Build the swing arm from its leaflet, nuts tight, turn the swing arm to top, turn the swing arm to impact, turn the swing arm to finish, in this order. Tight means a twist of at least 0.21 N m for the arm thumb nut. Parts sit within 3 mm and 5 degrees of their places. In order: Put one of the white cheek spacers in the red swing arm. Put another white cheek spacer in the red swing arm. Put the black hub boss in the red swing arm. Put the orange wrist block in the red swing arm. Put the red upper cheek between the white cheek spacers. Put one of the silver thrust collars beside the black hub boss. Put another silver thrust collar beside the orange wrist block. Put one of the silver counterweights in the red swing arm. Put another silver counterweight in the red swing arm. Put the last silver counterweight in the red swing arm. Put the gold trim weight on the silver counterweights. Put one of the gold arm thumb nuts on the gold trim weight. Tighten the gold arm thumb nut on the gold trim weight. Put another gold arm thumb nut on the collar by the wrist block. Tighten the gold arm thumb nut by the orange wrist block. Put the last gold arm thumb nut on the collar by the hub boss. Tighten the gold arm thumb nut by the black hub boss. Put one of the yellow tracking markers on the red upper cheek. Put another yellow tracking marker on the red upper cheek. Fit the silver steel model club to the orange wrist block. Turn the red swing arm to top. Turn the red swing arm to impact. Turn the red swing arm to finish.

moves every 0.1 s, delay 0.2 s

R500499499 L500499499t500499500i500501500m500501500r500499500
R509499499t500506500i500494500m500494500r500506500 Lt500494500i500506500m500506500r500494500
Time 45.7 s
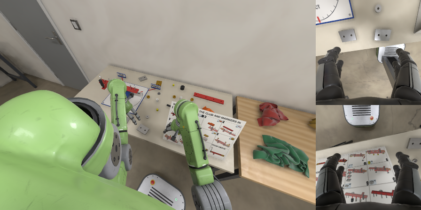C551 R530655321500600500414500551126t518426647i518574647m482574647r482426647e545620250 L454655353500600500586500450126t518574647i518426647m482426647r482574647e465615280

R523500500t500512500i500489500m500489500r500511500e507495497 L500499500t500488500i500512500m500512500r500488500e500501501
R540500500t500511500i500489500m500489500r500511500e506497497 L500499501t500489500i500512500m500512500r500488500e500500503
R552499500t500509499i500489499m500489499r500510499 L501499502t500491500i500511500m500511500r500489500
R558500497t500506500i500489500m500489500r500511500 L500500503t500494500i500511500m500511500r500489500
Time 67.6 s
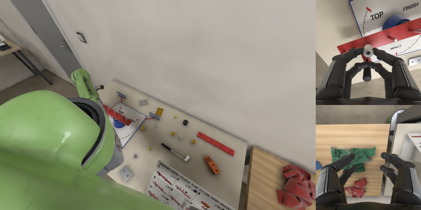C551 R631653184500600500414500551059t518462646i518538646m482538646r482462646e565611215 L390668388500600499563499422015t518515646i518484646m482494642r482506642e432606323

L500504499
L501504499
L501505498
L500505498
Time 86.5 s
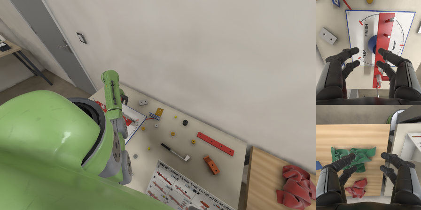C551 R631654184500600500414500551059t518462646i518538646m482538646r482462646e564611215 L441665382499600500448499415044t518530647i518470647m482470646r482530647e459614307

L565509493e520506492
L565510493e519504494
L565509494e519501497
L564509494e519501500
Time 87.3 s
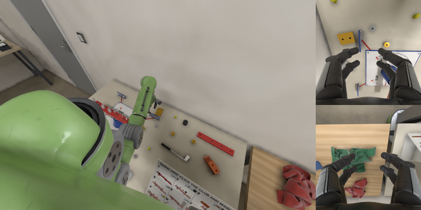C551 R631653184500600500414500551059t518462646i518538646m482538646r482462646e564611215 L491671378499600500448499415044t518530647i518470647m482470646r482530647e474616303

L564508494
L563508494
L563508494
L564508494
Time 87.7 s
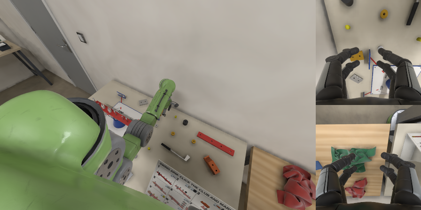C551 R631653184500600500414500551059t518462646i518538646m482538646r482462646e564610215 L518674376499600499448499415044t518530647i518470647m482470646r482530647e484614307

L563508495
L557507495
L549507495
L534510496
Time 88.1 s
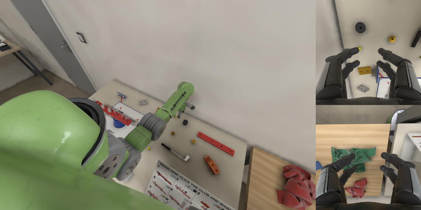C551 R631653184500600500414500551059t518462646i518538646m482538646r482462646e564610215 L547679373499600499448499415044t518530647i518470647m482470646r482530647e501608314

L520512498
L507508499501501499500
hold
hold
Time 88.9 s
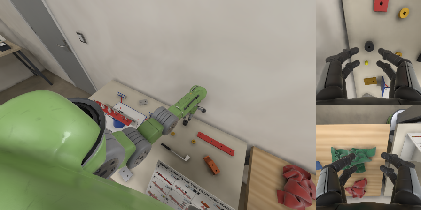C551 R631653183500600500414500551059t518462646i518538646m482538646r482462646e564610215 L560683372499600500447500415044t518530647i518470647m482470646r482530647e508606317

R499508500e500508501 L498508500e499510500
R498516500e500518500 L498516499e499519500
R498522500e500525500 L498523499e500526500
R499523500e501525500 L499523500e500525501
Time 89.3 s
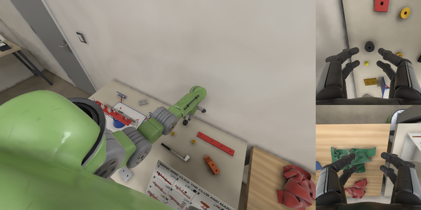C551 R631654184500600500414500551059t518462646i518538646m482538646r482462646e563612215 L560684372500600500447500415044t518530647i518470647m482470646r482530647e508608317

R499521499e501521500 L499521500e500522501
R499514499e500513500 L499513500e500513501
Re500505500 Le500504501
hold
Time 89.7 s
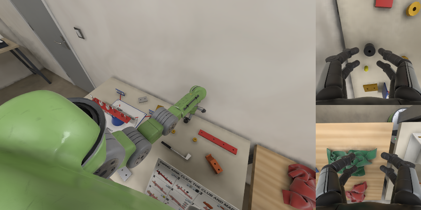C551 R631653183500600500414500551059t518462646i518538646m482538646r482462646e563611215 L560684372499600500447500415044t518530647i518470647m482470646r482530647e508607316

hold
hold
hold
L497509499500499499500
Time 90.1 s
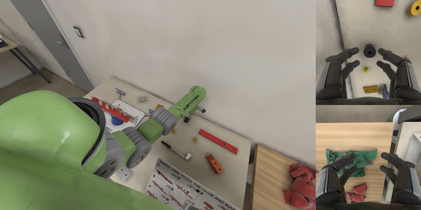C551 R631654183500600500414500551059t518462646i518538646m482538646r482462646e563610215 L560684372500600500447500415044t518530647i518470647m482470646r482530647e508607317

L494519498
L493524498
L495521499
L498517499
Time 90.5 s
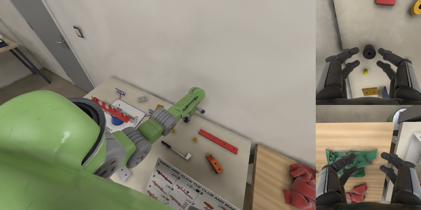C551 R631654184500600500414500551059t518462646i518538646m482538646r482462646e563610215 L559689372500600500448500415044t518530647i518470647m482470646r482530647e507609317

L499513499
L499507499
hold
hold
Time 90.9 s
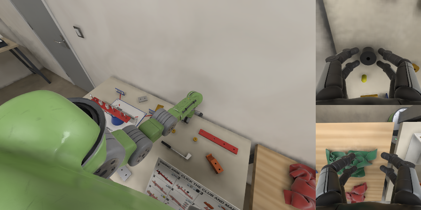C551 R631654183500600500414500551059t518462646i518538646m482538646r482462646e564610215 L558695372500600500448500415044t518530647i518470647m482470646r482530647e508610317

hold
hold
L498500500
hold
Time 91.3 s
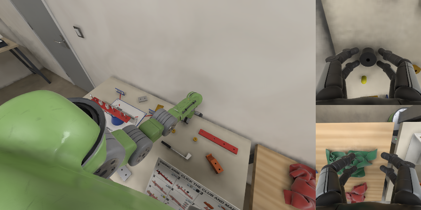C551 R631654184500600500414500551059t518462646i518538646m482538646r482462646e564610215 L558696372500600500448500415044t518530647i518470647m482470646r482530647e508610317

L498499500
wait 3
Lt500495500i500505500m500505500r500494500
Lt500489500i500511500m500511500r500489500
Lt500488500i500512500m500512500r500488500
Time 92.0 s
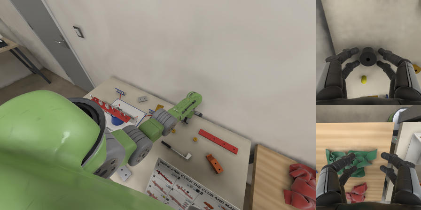C551 R631654184500600500414500551059t518462646i518538646m482538646r482462646e564610215 L558696372500600500448500415044t518530647i518470647m482470646r482530647e508610317

Lt500489500i500512500m500512500r500489500
Lt500496499i500506498m500506498r500494498
Lt500492497i500512496m500512496r500488496
Lt500490495i500515493m500515493r500484493
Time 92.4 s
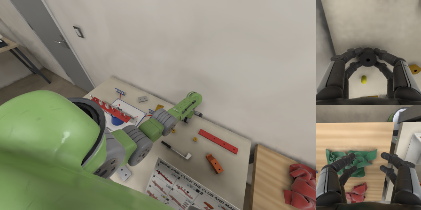C551 R631654184500600500414500551059t518462646i518538646m482538646r482462646e563610215 L558696372500600500448500415019t518517647i518482647m482482647r482518647e508610317

Lt500490496
Lr500485494
Lt500491497i500514495m500513495r500485494
Lr500484494
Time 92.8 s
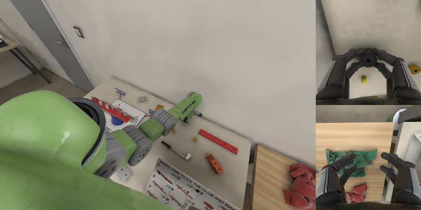C551 R631654183500600500414500551059t518462646i518538646m482538646r482462646e563610215 L558696372500600500448500415014t519515645i518485645m482485645r482516646e508610317

Lt500490496m500514495
Li500515494r500483493
R499497500 L498497500t499490496i500516493m500515494
R499490500e500492500 L498490500i500517493m500516494r500482493e500492501
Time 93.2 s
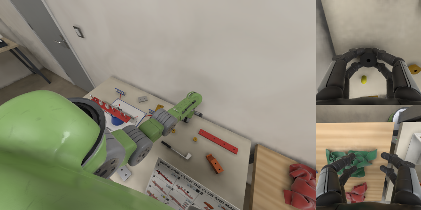C551 R631654183500600500414500551059t518462646i518538646m482538646r482462646e563610215 L558696372500600500448500415014t519515645i518484645m482485645r482515646e508610317

R498481500e500484500 L499482499m500516493r500482492e500485500
R498475499e500479500 L499475499t499489495m500517493e500480500
R498476499e501479500 L498476499e500479500
R499479499e500479500 L498478500i500518492r500481491e501478501
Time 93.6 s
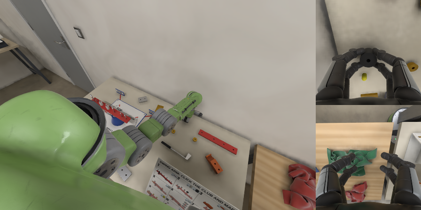C551 R631652184500600500414500551059t518462646i518538646m482538646r482462646e563610215 L558695372500600500448500415014t519515645i518485645m482485645r482515646e507610317

R499485500e500483500 L499485499t499488495m500518492e502479503
Re499491501 Li500519492m500519492r500480491e502487502
hold
hold
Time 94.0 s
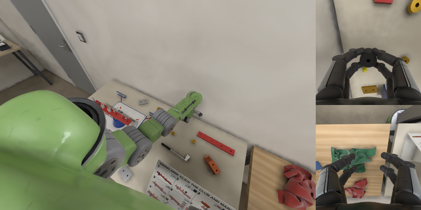C551 R631653184500600500414500551059t518462646i518538646m482538646r482462646e564610215 L558696372500600500448500415014t519514645i518485645m482485645r482515645e508610317

hold
L498498500
R498499499 L497494500
L495483500
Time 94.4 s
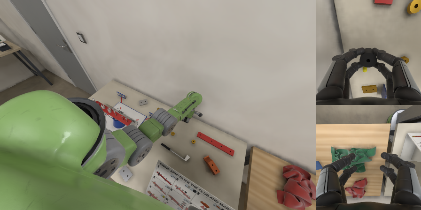C551 R631653184500600500414500551059t518462646i518538646m482538646r482462646e563610215 L558696372500600500448500415014t519514645i518485645m482485645r482515645e508610317

L488474500
L469475500
L451480501
L442485502
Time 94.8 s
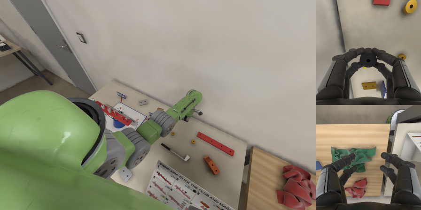C551 R631653183500600500414500551059t518462646i518538646m482538646r482462646e563610215 L556690372501600500448501415014t519514645i518485645m482485645r482515645e505610315

L441486502e467511486
L441487502e469511487
L441487502
L441488503
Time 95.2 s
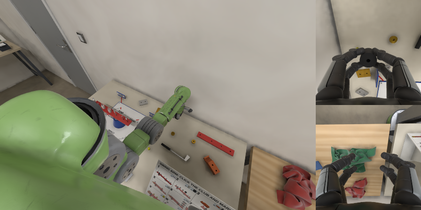C551 R631653184500600500414500551059t518462646i518538646m482538646r482462646e564610215 L536683373501600501448501415014t519514645i518485645m482485645r482515645e491615309

L441488502
L441487502
L441487502
L441487502
